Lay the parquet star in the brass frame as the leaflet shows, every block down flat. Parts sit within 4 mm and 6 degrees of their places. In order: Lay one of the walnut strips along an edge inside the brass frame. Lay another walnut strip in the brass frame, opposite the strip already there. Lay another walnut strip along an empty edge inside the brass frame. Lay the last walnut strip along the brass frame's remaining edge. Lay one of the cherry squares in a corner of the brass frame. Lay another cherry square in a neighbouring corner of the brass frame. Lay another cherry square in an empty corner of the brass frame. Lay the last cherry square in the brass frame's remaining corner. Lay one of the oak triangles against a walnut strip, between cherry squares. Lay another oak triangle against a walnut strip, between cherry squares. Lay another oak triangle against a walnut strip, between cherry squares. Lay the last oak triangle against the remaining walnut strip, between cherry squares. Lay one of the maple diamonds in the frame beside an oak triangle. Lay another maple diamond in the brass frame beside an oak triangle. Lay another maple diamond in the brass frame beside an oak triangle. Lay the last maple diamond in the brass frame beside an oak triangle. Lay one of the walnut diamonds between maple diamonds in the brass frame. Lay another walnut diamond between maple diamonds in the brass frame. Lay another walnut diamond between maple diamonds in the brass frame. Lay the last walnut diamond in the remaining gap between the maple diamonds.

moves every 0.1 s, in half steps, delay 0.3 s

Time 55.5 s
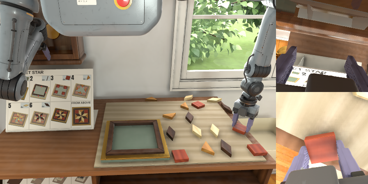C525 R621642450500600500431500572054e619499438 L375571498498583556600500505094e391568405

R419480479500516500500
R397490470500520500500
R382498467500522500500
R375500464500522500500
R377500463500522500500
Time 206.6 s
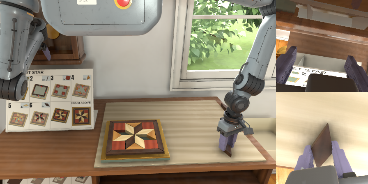C525 R591645418500600500591500542038e618506435 L375572498498583556600500505094e391568405

R439472509500476500500
R414480512500466500500
R394490515500458500500
R379498516500452500500
R374500515500450500500e477582533
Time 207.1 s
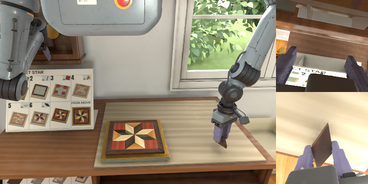C525 R582634419501600500584499555038e619498433 L375572498498583556600500505094e391568405

R371500515500450500500e469590539
R373500518500450500500e459594541
R374500515498450501500e448596544
R374500515498450501500
R376500516500450500500
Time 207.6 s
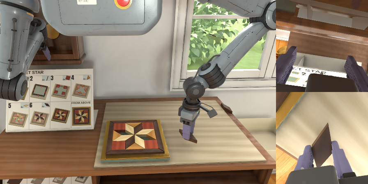C525 R548634424501600500550500586038e614517440 L375572498498583556600500505094e391568405

R388502515500456500500
R406504511500464500500
R436506506500474500500
R461506505500482500500
R481508504
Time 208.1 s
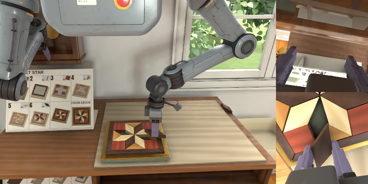C525 R515634428500600500507500600038e597543448 L375571498498583556600500505094e391568405

R496510501
hold
hold
hold
hold
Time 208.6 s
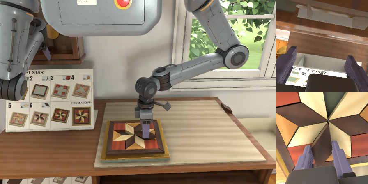C525 R507636429500600500496500600038e590552443 L375572498498583556600500505094e391568405

R498504501
R498508501
R498510501
R498512501
R500512500
R500510500
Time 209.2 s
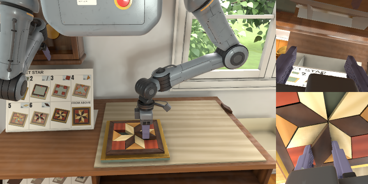C525 R507637429500600500496500600038e589552443 L375572498498583556600500505094e391568405

R500508500
hold
hold
hold
R500500500500500500510
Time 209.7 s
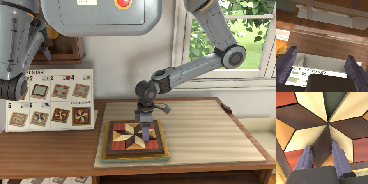C525 R507640429500600500496500600038e588552445 L375572498498583556600500505094e391568405

R500500500500500500506
hold
hold
hold
hold
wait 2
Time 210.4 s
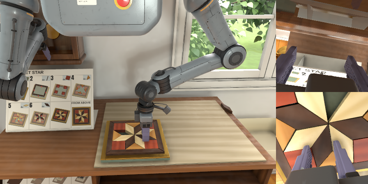C525 R507640429500600500496500600044e588552445 L375572498498583556600500505094e391568405

R500492500
R503484500
R513480508498502501500
R528482517498506501509
R553486530498512501500
R572490546497518502500
R592494558496522501500
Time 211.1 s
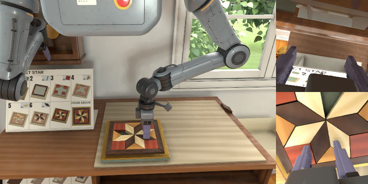C525 R508637430500600500496500600044e590551443 L375571498498583556600500505094e391568405

R603498563495524504500e560418507
R607500565495526504500
R609500568495526504500
R608500566496526505500
R608500566496526505500
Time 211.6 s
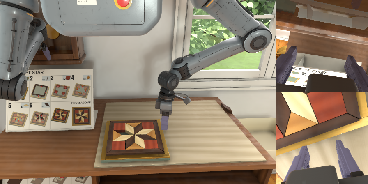C525 R532635445497600496516504599053e605535440 L375571498498583556600500505094e391568405

R609500568496526505500
R608500569496524505500
R605500569496524505500
R605500566496526505500
R606500567498526504500
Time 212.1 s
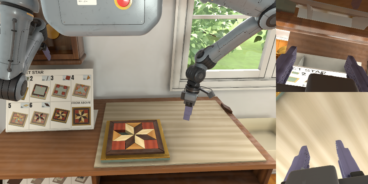C525 R559635461492599494538509592053e615514441 L375572498498583556600500505094e391568405

R608500569498526504500
R606500567498526507500
R605500569499526506500
R606502567499524506500
R605504566499524506500
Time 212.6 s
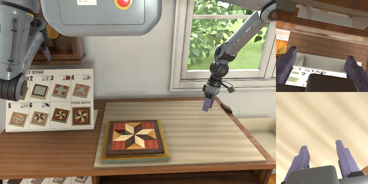C525 R592635482485599494561514578053e617507442 L375572498498583556600500505094e391568405

R596514560500524503500
R581524551500520503500e461554565
R557530535500514503500e458548570
R537528525500508500500
R518518511
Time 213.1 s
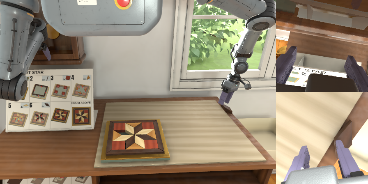C525 R620637500478597498576519562053e612517450 L375572498498583556600500505094e391568405

hold
hold
hold
R503508498500496500500
R505512496501492502500
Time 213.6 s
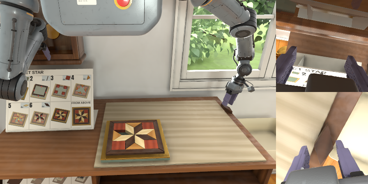C525 R626641505477597499579520558053e604525463 L375571498498583556600500505094e391568405

R502512499501494502500
R500512497500496500500
R499516498
R497518500
R496512501
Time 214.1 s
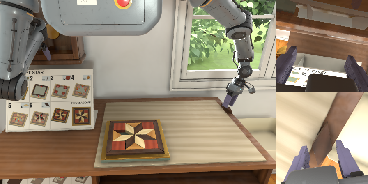C525 R627643504476597498577520561053e601528465 L375572498498583556600500505094e391568405

R500506500
hold
hold
hold
hold
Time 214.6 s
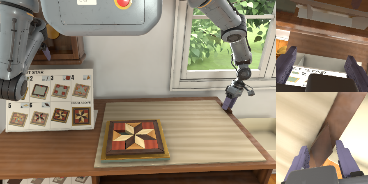C525 R627647504476597498576520562053e598531468 L375572498498583556600500505094e391568405

R500500500500500500477
hold
hold
hold
hold
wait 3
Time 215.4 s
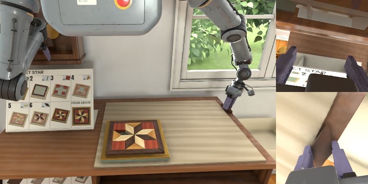C525 R627647504476597498576520562038e597531468 L375572498498583556600500505094e391568405

R504480499
R506460498
R498452494500498500500
R476456488500494500500
R451464479502490499500
R431472469500486497500
R411484459500484497500
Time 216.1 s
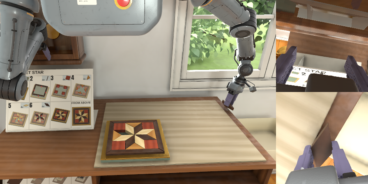C525 R627641504477597498576519562038e605524461 L375572498498583556600500505094e391568405

R395494454500480497500
R389500449502478496500
R389500449502480496500
R389500449500480497500
R391500449500480497500
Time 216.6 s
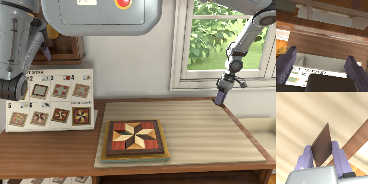C525 R610634495480598496569517571038e615511446 L375572498498583556600500505094e391568405

R391502449502480496500
R393500451502480496500
R391500449502480496500
R391500449502480496500
R391500449502480496500e478550514
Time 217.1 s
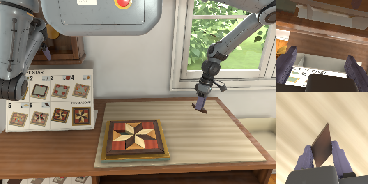C525 R579634481486599494554513583038e616510443 L375572498498583556600500505094e391568405

R391500452502480496500
R392500454502478496500
R391502449502478496500
R393500451505480496500
R393500451505480496500
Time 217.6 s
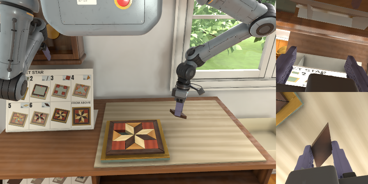C525 R546633466492599494536509593038e611523445 L375572498498583556600500505094e391568405

R393500451502480496500
R390500451502480496500
R391502452504480495500
R394502453505482496500e371582515
R409502459503484498500e379548559
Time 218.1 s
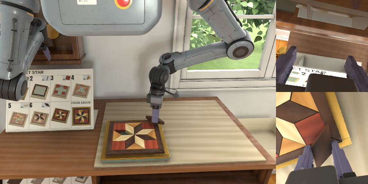C525 R516634452496600496516505599038e594546449 L375572498498583556600500505094e391568405

R433502471502488499500e387508606
R450504480500490497500e396488611
R464506482500492497500e416488574
R472506483499494498500e441492537
R486508491e467494520
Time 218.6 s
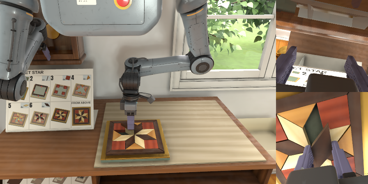C525 R489634440499600500500500600038e562562461 L375571498497583556600500505094e391568405

R496508498e488494514
R501506502500500500500e498494507
hold
hold
R502500499
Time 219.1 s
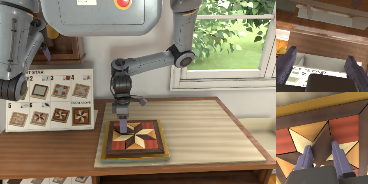C525 R483636438500600500496500600038e547560473 L375572498498583556600500505094e391568405

hold
R500506500e498496507
R500510500497500500500e498492514
R498512501e498490517
R500512500e498492514
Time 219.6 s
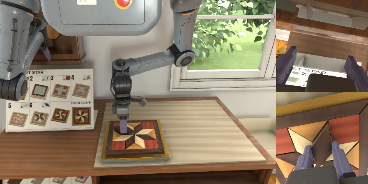C525 R483636438500600500496500600038e548559474 L375572498498583556600500505094e391568405

R499510498e499496508
R500508500
R500506500
R500504500
hold
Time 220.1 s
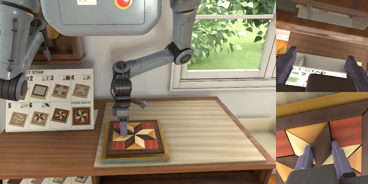C525 R483639438500600499496501600038e547558477 L375572498498583556600500505094e391568405

hold
R500500500498500501510
R500500500500500500506
R500500500500500500500
hold
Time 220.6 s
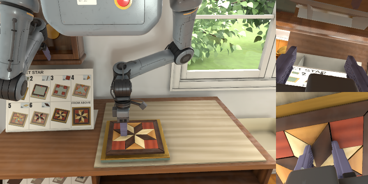C525 R483640438500600499496501600038e547558477 L375572498498583556600500505094e391568405

hold
hold
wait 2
R501492502
R503480500
R514474499e498490514
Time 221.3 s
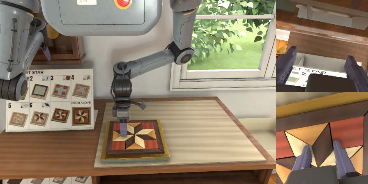C525 R483640438500600498496502600044e547557477 L375572498498583556600500505094e391568405

R531468494500500500540e499478531
R557450492502500499540e501458554
R580430490502500499540e496436574
R592422488502500499540e484422582
R590424490502500499540e468420577
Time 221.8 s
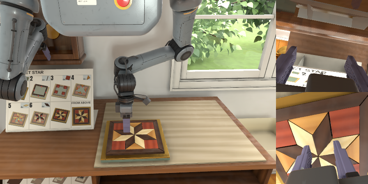C525 R488633437500600499496501600044e547555480 L375572498498583556600500505094e391568405

R568442491e462436556
R545464493e468458534
R522482496e479480516
Re489494506
hold
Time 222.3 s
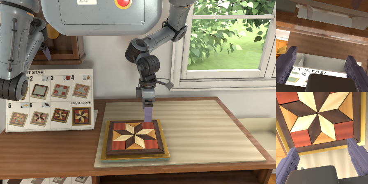C525 R509614434499600500496500600094e543536499 L375572498498583556600500505094e391568405

hold
hold
hold
hold
hold
